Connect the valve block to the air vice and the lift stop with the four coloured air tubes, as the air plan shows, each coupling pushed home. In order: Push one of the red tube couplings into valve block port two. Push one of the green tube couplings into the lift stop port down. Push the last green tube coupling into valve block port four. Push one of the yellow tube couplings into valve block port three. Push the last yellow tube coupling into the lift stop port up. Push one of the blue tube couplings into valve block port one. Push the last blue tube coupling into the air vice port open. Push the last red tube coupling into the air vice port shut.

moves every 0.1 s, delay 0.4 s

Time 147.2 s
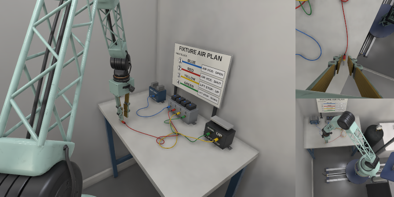C529 R464646464497600503430500428027e460458407

R500508500
hold
hold
hold
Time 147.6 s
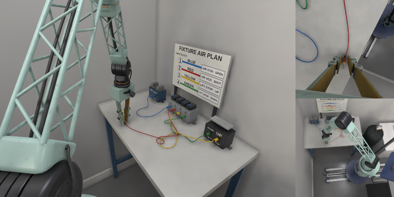C529 R464654464497600503432500427027e461463412

R500500500500500500480
hold
hold
hold
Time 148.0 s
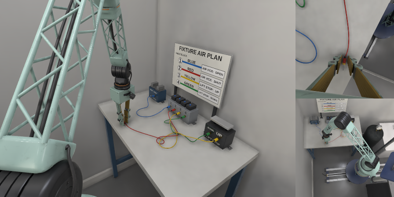C529 R464655464497600503432500427027e461464412

hold
hold
hold
hold
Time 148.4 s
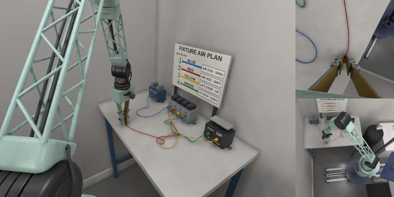C529 R464655464497600503432500427012e461464412

R500497500
R500492501
R501484504499502500500
R503477509499506500500
R506470516499510500500
R508468522500513500500
R509472527500516500500
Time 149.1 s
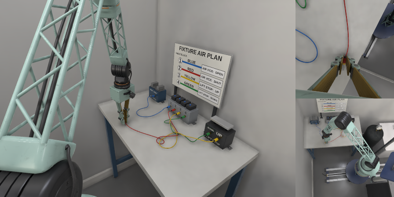C529 R464652465497600503431500427012e460462410

R510478529500517499500
R512485530500518499500
R513491530500518499500
R513495530500518500500
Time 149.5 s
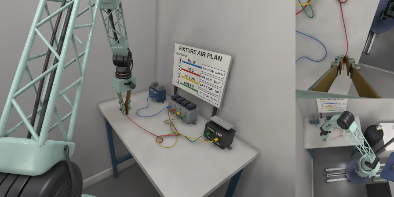C529 R467639473497600503419499442012e461457405

R512495530500518500500
R513495530501517499500
R513495530501517499500
R512497530501518499500
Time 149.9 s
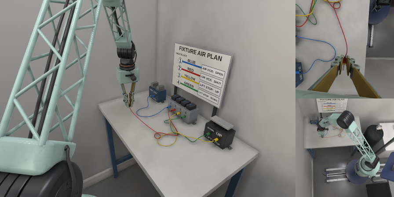C529 R473634486498600502406499465012e463460408

R512500530501518499500
R511502530501518499500
R511504530501518500500
R510506530502517500500
